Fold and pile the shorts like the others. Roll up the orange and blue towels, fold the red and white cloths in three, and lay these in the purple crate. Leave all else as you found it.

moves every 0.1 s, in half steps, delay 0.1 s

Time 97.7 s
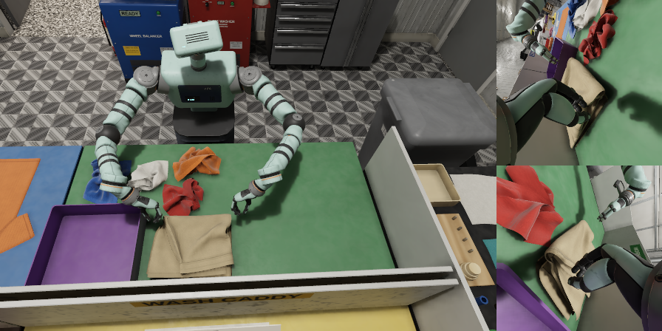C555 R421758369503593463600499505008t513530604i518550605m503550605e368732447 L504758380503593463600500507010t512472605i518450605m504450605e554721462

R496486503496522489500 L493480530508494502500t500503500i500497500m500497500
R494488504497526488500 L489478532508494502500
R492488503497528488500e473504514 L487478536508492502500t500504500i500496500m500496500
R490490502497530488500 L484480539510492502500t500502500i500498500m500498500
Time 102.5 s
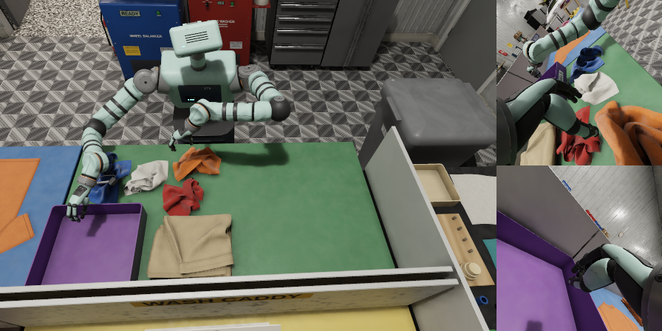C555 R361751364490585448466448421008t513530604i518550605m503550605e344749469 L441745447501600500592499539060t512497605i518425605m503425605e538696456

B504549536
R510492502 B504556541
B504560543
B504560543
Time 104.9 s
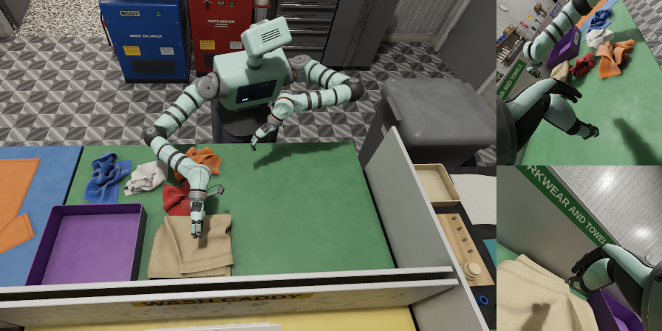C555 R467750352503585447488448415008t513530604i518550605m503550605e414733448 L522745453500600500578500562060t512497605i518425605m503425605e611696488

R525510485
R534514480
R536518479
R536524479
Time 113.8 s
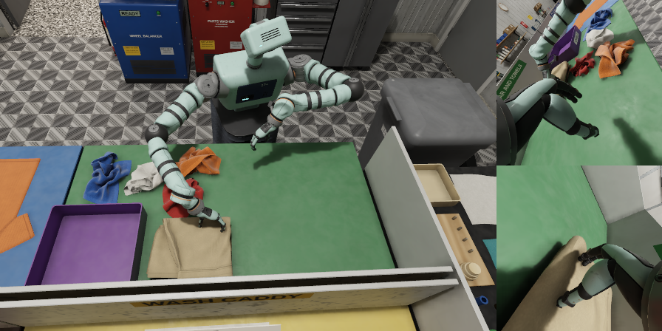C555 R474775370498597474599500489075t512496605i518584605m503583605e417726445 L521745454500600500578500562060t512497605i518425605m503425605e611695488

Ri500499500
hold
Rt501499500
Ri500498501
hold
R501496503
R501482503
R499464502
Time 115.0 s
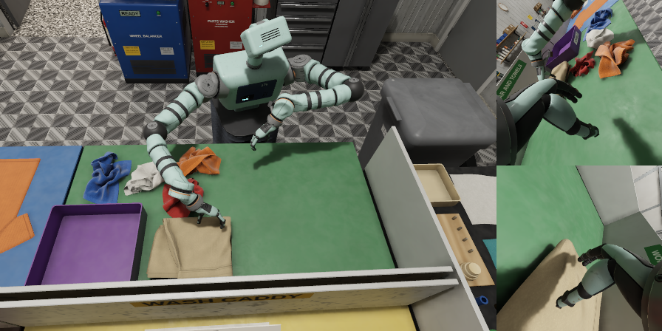C555 R474764370497597474599500489075t513495605i517582606m503583605e417723445 L521745453500600500578500562060t512497605i518425605m503425605e611695488

R504442515500514500500
R509444528500520500500
R512448541500524500500t500501500
R516452552500524500500
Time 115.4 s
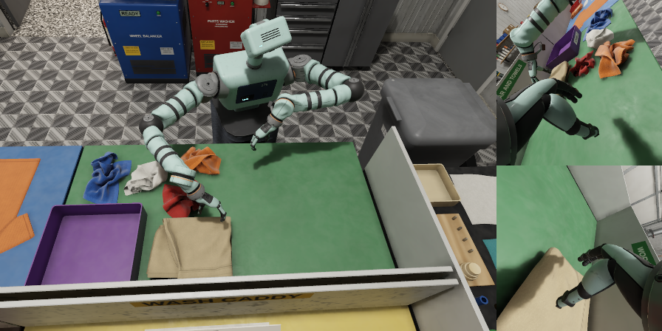C555 R475752374494597475597500477076t513495605i517583606m503583605e414716447 L521745453500600500578500562060t512497605i518425605m503425605e611695488

R519458558500522500500
R519464558500520500500
R518472555501518498500
R516478550501514498500
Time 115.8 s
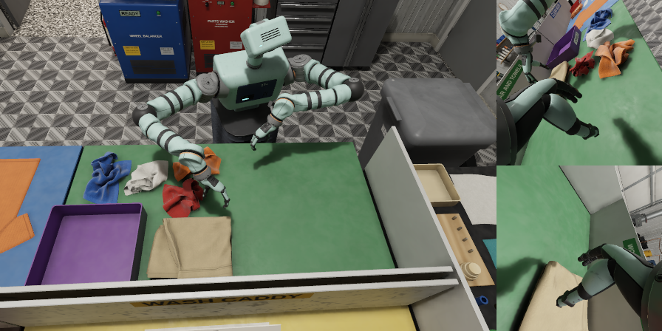C555 R479744385490596475592500461075t513496605i517583606m503583605e408708452 L521745454500600500578500562060t512497605i518425605m503425605e611695488

R510488531502508501500
R503494512502502501500
hold
hold
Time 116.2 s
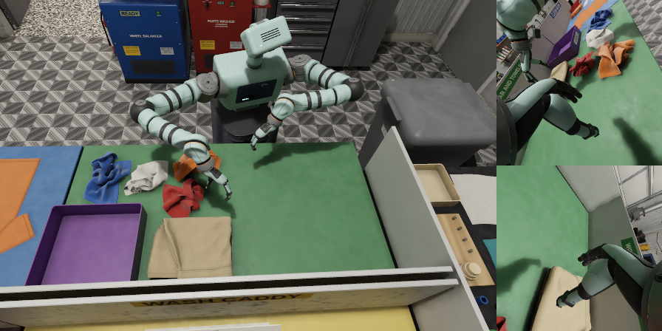C555 R480743391489597477590500456075t513496605i517583606m503583605e407706455 L521745454500600500578500562060t512497605i518425605m503425605e611695488

hold
B498494496
B493484488
B487472480
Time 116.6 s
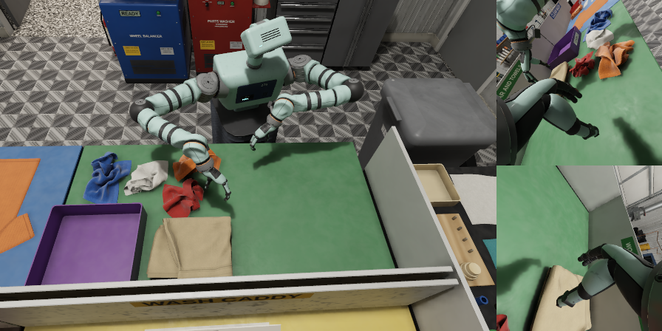C555 R478742391488597477589501455075t513496605i517583606m503583605e405706455 L520745453499600500579500561060t512497605i518425605m503425605e610695487

B482462472
B478453465
B475447461
B474445459
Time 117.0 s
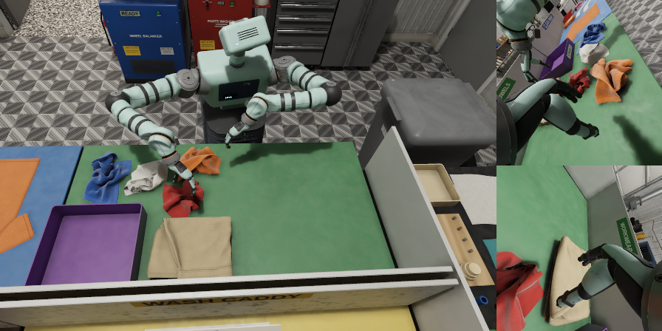C555 R443743397486597478585500447075t513496605i517583606m503583605e380706466 L490745455500600500584500554060t512497605i518425605m503425605e587695481

B474445458
B475447460
B477453465
B481461470
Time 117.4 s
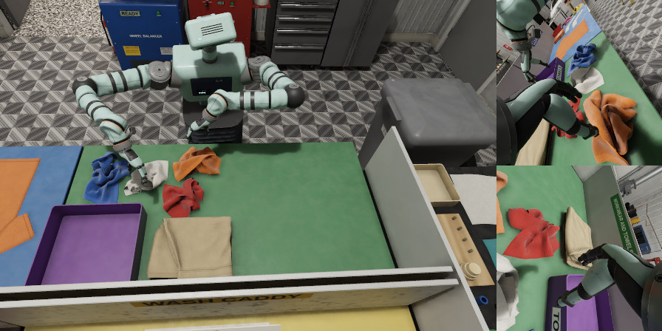C555 R397743409484597480578500437075t513496605i517583606m503583605e344706485 L452745461500600500590500543060t512497605i518425605m503425605e551695474

B486470477
B492481486
hold
hold
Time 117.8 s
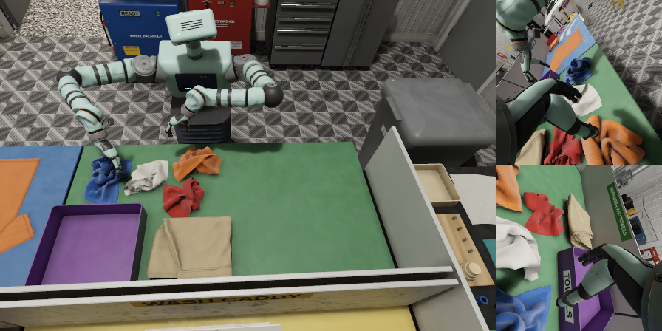C555 R376743417483597481574500433075t513496605i517583606m503583605e325706498 L433745466500600500593500538060t512497605i518425605m503425605e531696473

hold
hold
hold
hold
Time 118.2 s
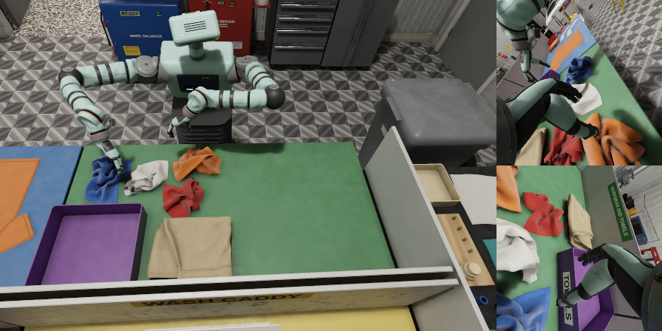C555 R378743416482597481574500433075t513496605i517583606m503583605e325706498 L435745465500600500593500538060t512497605i518425605m503425605e530696473

hold
hold
hold
hold
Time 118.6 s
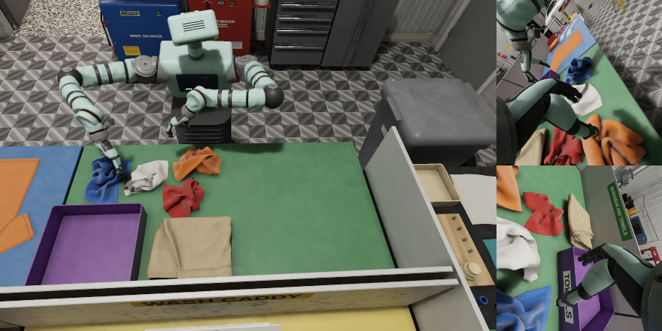C555 R378743416483597481574500433075t513496605i517583606m503583605e325706498 L435745465500600500593500538060t512497605i518425605m503425605e530695473

R514496504500494500500i500499500m500499500 L504500506500494500500t500499500i500501500
R529496505503488499500t500504501 L506504510500488500500t501497500i500504500m500502500
R538496504505484498500t499502500m500498500 L510506511500486500500t501500500i500502500
R544498505505482498500t500503500m500499500 L512508512500484500500t500498500i500503500
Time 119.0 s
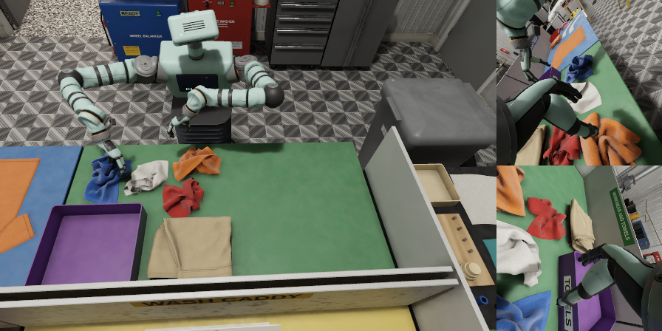C555 R381743417484597481578501437072t513498605i517582606m503582605e326706497 L435746466500600500590500543057t513496605i518427605m503426605e530695473

R548498507503480499500t500515501i500491501m500495500 L514510513500480500500t500488500i499509500m500505500
R550498506504476497500t500502500i500497500m500496500 L513510515500478500500t500497500i500502500m500503500
R550498506506476496500t500499499i500499499 L512510517500478500500i500501500m500501500
R552498507505476498500t500497499i500501499m500497500 L514510518498478499500t500501499m500502500
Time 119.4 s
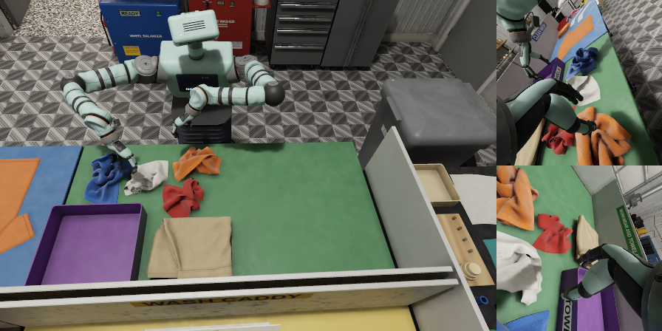C555 R392743417489598483587501451060t513505606i517577606m503578605e329709491 L438749469500600500583500556047t513490605i518432605m503429605e531693474

R556498509505474498500i500498499m500498500 L515510516498476499500
R556500509506472496500t500506500i500497500m500497500 L515512516500476500500i500501500m500503500
R553500509506472496500t500519499i500489500m500493499 L513512515500478500500t500498500i500502500m500501500
R553500509505472498500t500502500i500496500m500496500 L512510517500478500500t500493500i500506500m500502500
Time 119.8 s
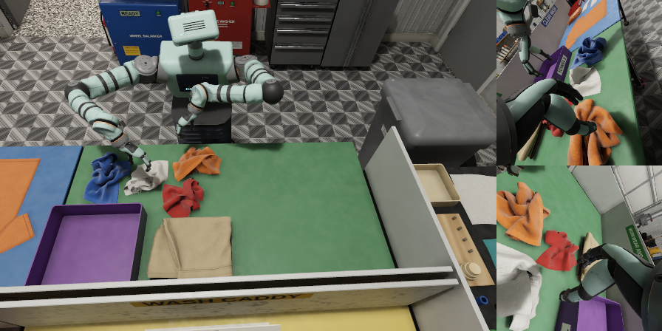C555 R404744419494599486595501470057t513506605i517575605m503575605e334712484 L441752472500600500571500570046t513490604i518431605m503431605e529691474

R553502509505472498500t500504500i500495500m500496500 L510508516500480500500t500497500i500502500
R552502511508472497500t500495500i501500500 L511508514500482500500t500492499i500505499m500504499
R550502510508472497500i500499500m500499500 L510506511500484500500t500501500i500499500m500502500
R548504511505474498500t500500499i500498500m500497500 L509504509500488500500
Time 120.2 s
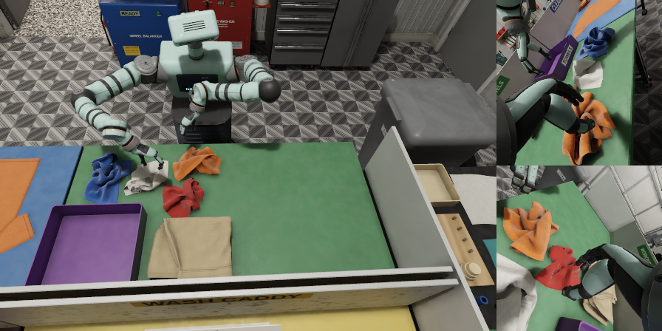C555 R415745421498600490600501491047t513510605i518570606m503570605e342714477 L443754474500600500560501580036t513484604i518436605m503434605e526689474

R545510517504478500500t500505500i500497500m500498500 L506502507500492500500
R541514521506480501500t500501500i500498500m500498500
R537518524506482501500t500504500i500497500m500498500
R535522525506482501500t500512498i500491499m500495499
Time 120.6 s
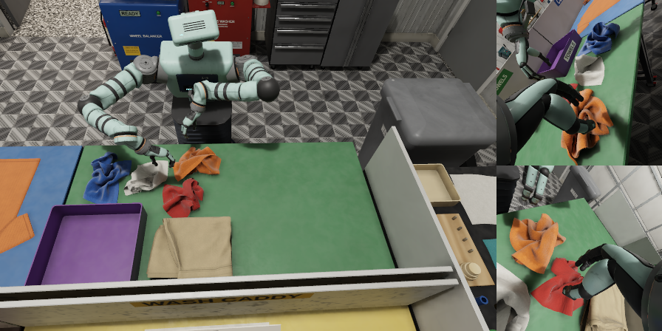C555 R424748424500600495600501508043t513512605i518567606m503568605e349717471 L443755475500600500556500583040t513487604i518434605m503434605e525688474

R532522526504484500500t500502500i500497500m500496500
R527522526504486500500t500507499i500495499m500496500
R523520526504488500500t500497500i500501500
R518514522504490500500t500498500m500499500
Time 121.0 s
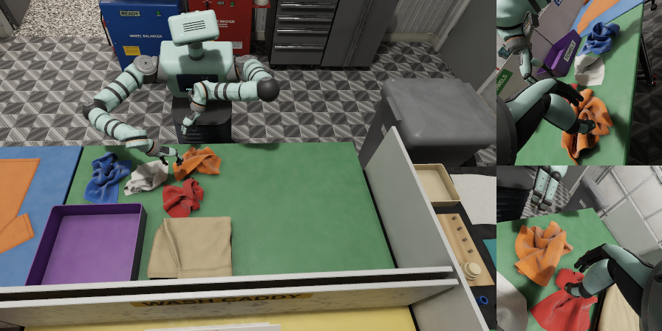C555 R431753430500600499598500520030t513519604i518561605m503563605e353721469 L443755475500600500556500583040t513487604i518434605m503434605e525688474

R512506512
R505500504500498500500
hold
hold
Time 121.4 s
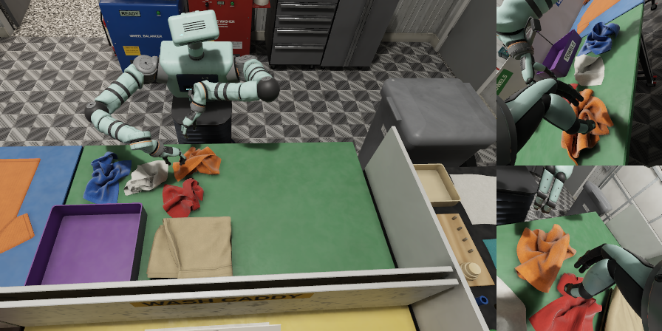C555 R433755432500600500597500524033t513517604i518563605m503562605e354722468 L443755475500600500556500583040t513487604i518434605m503434605e525688474

hold
hold
R499498502
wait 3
R500506504501496498500 L502508501498498499500
R501518507501492498500t500499500 L500518500497496501500
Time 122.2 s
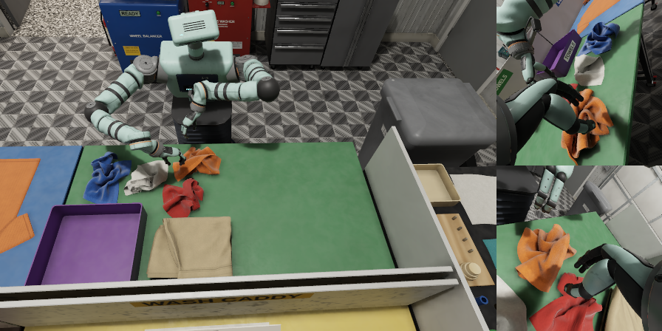C555 R433755432500600500597500524033t513517604i518563605m503562605e354722468 L443755475500600500556500583040t513487604i518434605m503434605e525688474

R501526507502492496500e503516499 L500524500496494503500
R502528505502490496500m500501500 L501530498496494503500m500499500
R501532507500488496500 L501532498496492503500
R501534507501488494500i500501500 L503534499495490502500t500501500i500499500
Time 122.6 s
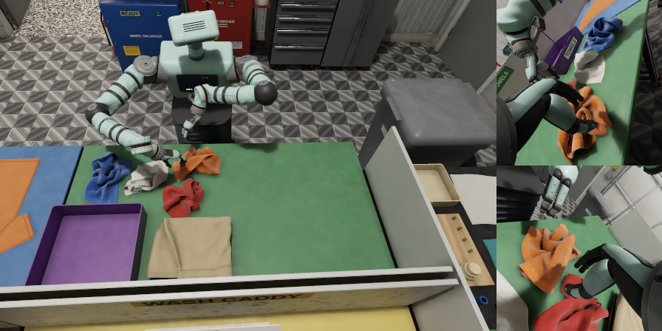C555 R433761433502600501595497530034t513516604i518563605m503563605e354725468 L443761474499600498553503585040t513487604i518434605m503434605e522692472

R501536507503486495500 L500538500495492502500
R499538506503486495500 L500540500494492504500
R501540503503488495500 L502540501494492504500
R501540503502492496500 L501538503496494503500
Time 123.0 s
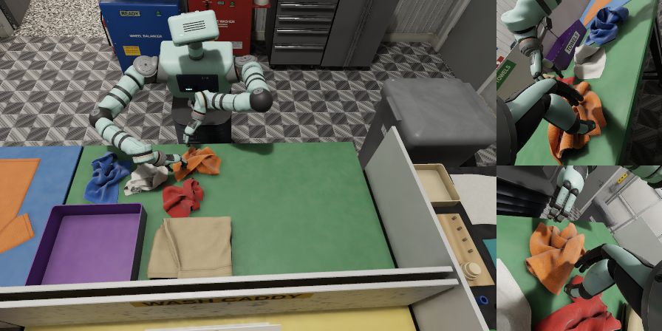C555 R433770434507600503591492540035t513516604i518563605m503563605e355732469 L443770473497600494547507588041t513487604i518434605m503434605e519699469

R501538503 L501538503
R501536503498498499500 L501538503
R501532503 L501534503
R501528503 L501530503
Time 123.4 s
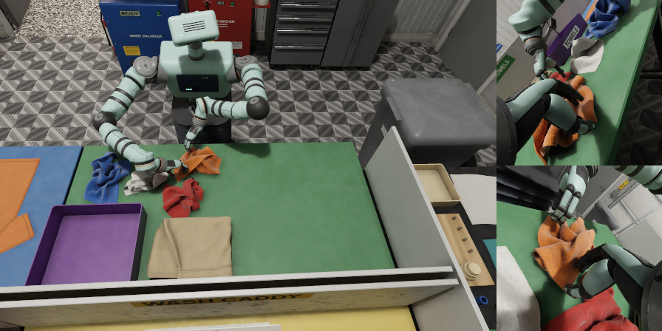C555 R433779434509600504590490543035t513516604i518563605m503563605e357738469 L443779473496600492544509589041t513488604i518433605m503434605e517707467

R501526503 L501524503
R501520503 L501520503e498514499
R499512502 L501512503e498506499
Le500506500
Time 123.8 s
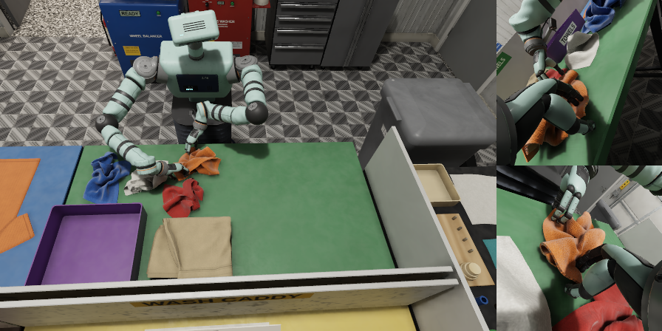C555 R433784434509599504589490544035t513516604i518563605m503563605e358741470 L443784473496600492544509589041t513488604i518433605m503434605e516712467

R500506500
Ri500500501
Rt500501500i500499501m500498500 Lt500500501i500502500m500502501
Rt500503500i500499500m500499500 Lt500496500i500503500m500501500
R502506501500500500500t501510499i500494500m500497500 L501506498t501489499i500507499m500503500
